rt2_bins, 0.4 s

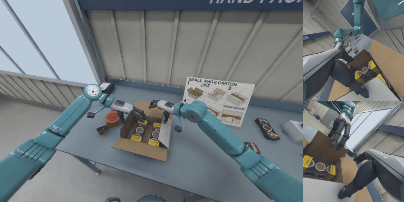R 494 -35 187, 27 30 -92, 61 68 40, 96, tips 15 -13 122, 21 106 124, 4 106 125. L 439 94 197, -3 -30 -95, 11 95 -31, 96, tips 15 13 123, 21 -101 126, 4 -106 126. Base. Head 0 42. Camera 122 0 619, 74 0 -67, 0 -100 0

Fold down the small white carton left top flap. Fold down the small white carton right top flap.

0 133 144 100 128 128 128 1 128 129 128 128 128 128 128 128 128 119 104 112 149 126 114 0 128 128 128 128 128 128 128 128 128 128 128 128 128 128
